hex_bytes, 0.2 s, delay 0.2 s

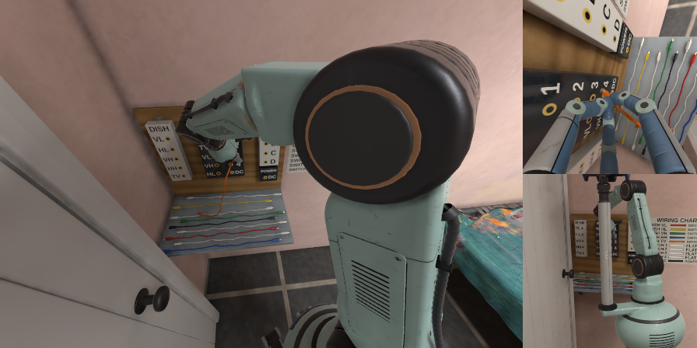R -97 388 500, 18 80 57, -23 60 -77, 0, tips 0 -2 143, 9 3 146, -9 2 146. Base. Head -25 43. Camera 1544, 0 69 73, 100 0 0

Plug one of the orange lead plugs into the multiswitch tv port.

69A8067D78186E9685BAB800800800800800800800800800800800800800800
